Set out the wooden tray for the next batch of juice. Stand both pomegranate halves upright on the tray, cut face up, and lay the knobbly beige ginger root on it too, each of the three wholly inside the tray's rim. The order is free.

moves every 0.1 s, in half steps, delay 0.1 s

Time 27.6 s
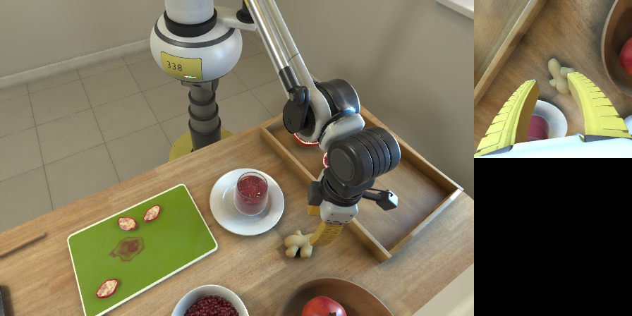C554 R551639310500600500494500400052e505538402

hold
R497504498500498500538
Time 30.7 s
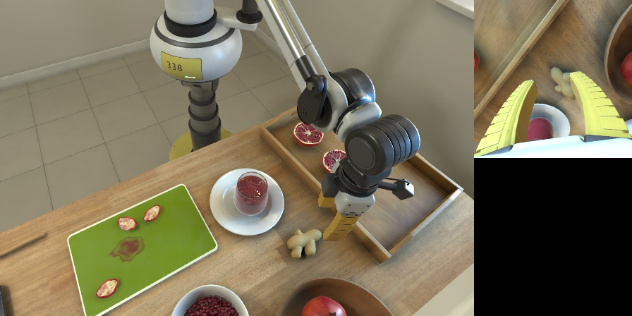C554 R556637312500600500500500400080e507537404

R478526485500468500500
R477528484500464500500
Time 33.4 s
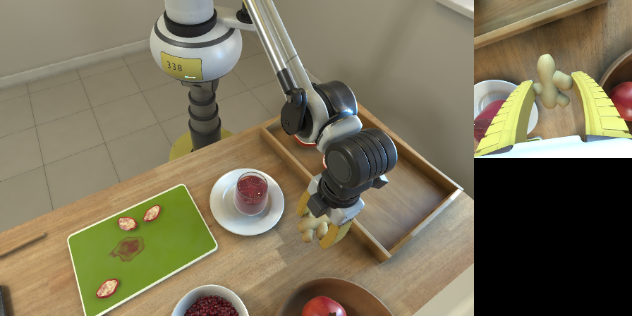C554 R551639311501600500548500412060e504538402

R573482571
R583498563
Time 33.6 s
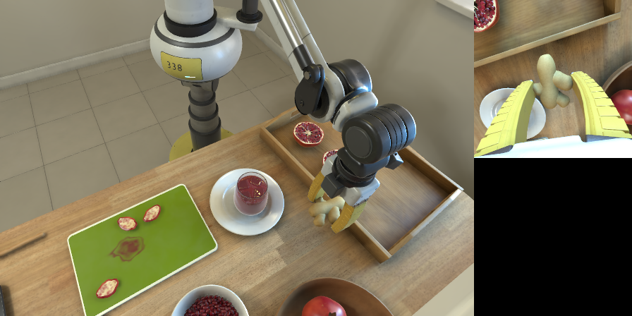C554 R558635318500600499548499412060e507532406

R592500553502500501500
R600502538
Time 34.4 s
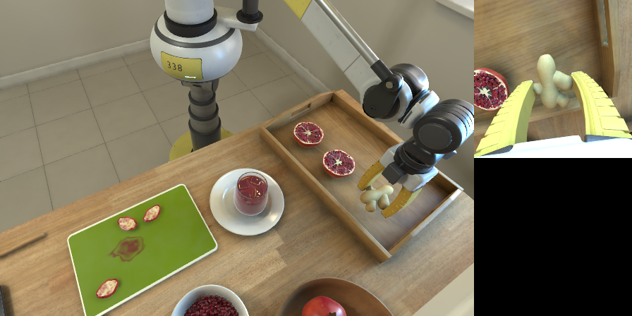C554 R592646329499600500548501412060e524549411

R503546499
R500526500
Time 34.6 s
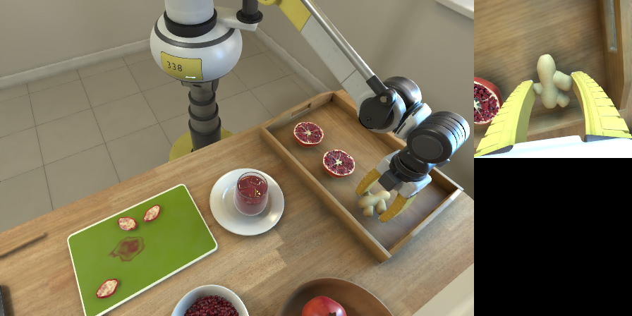C554 R593652329500600500548500412060e525555410

R500514500500500500523
hold
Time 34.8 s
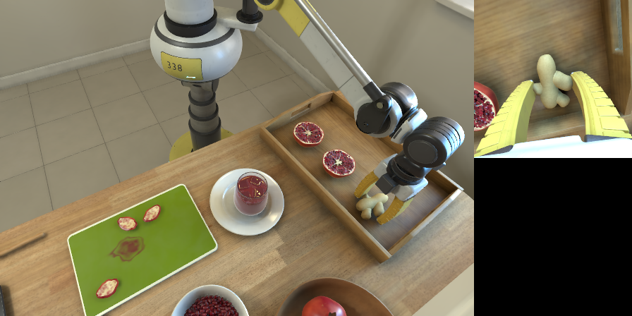C554 R593655329500600500548500412060e525557410

hold
hold
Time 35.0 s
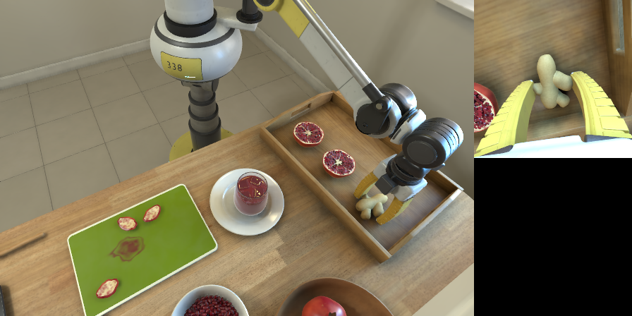C554 R593655329500600500548500412060e525558410

hold
hold
hold
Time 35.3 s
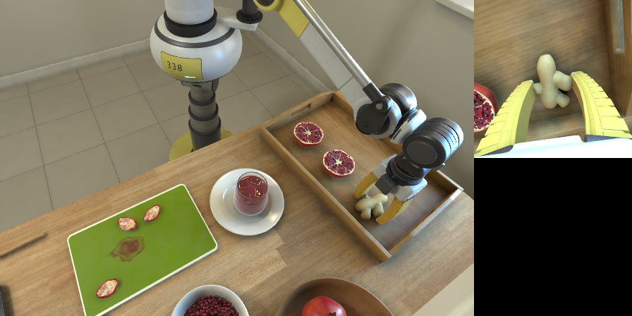C554 R593655329500600500548500412064e525558410

hold
hold
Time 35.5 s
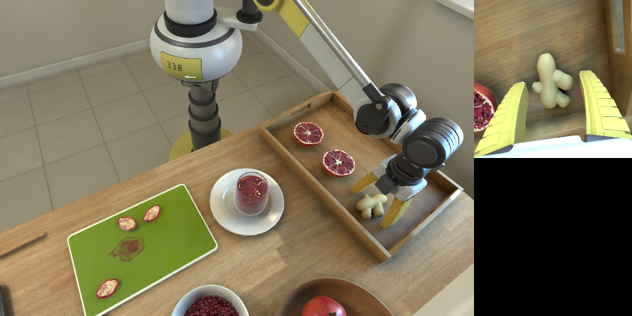C554 R593655329500600500548500412085e525558410

hold
R500478500
R500452500
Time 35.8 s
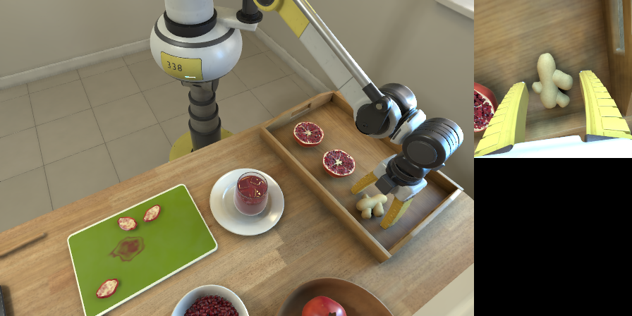C554 R593655329500600500548500412085e525558410

R499420502
R499400502
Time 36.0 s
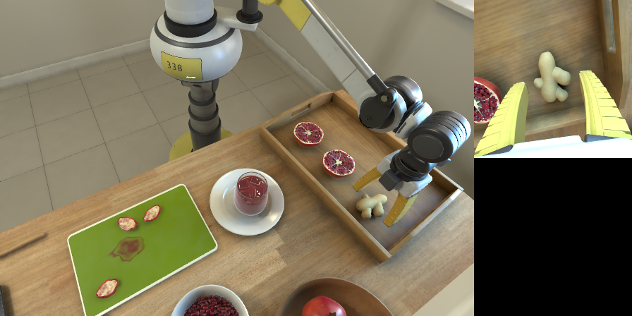C554 R593649329500600500548500412085e525554410

R500394500
R500396500
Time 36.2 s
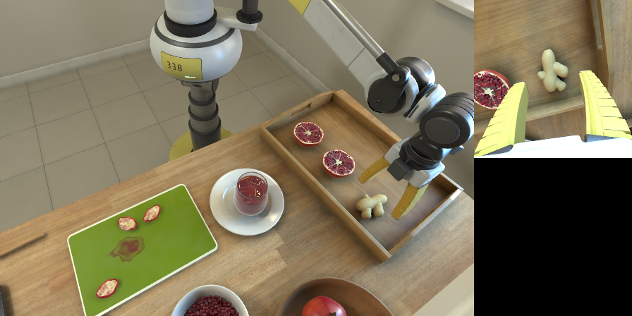C554 R593638329500600500548500412085e524548411

R498420499
R498446499
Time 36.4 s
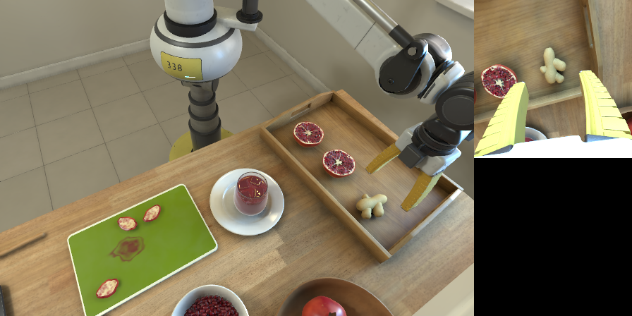C554 R592627329500600500548500412085e523542413

R501476498
hold
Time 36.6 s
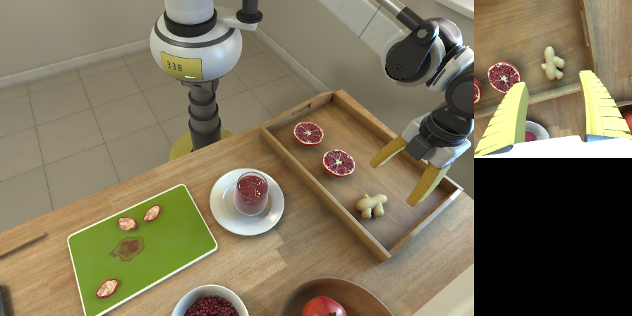C554 R592623329500600500548500412085e523540413

R502500501
hold
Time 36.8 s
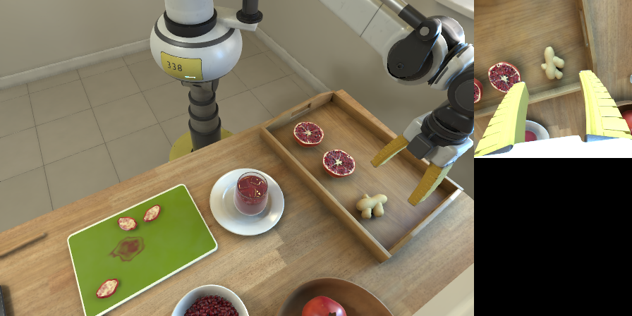C554 R593623329500600500548500412085e523539413

hold
hold
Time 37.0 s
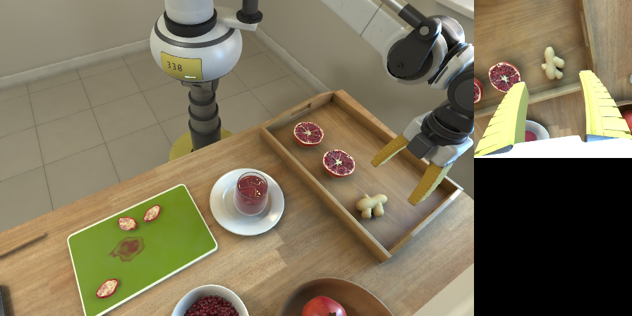C554 R592623329500600500548500412085e523539413

hold
hold
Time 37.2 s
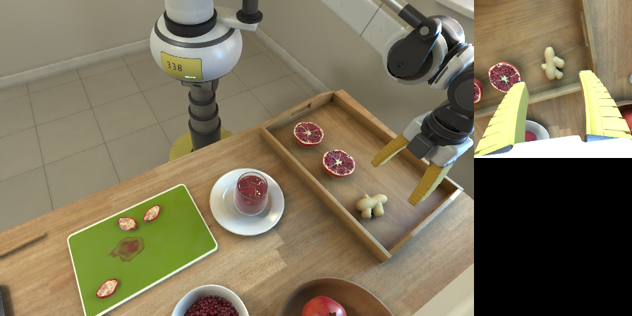C554 R593623329500600500548500412085e523539413

hold
hold
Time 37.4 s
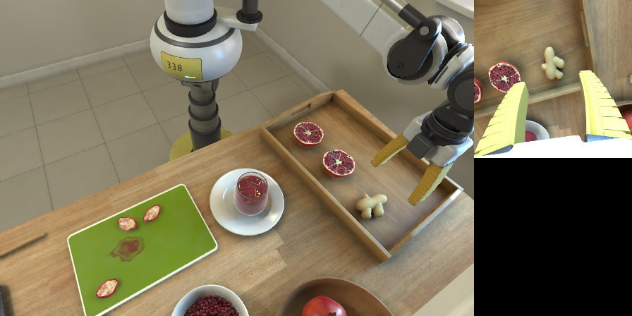C554 R593623329500600500548500412085e523539413

hold
hold
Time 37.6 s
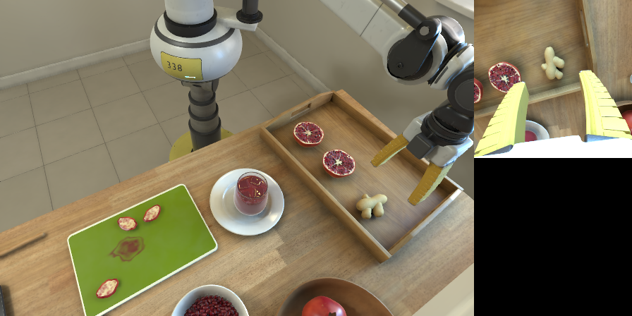C554 R593623329500600500548500412085e523539413

done
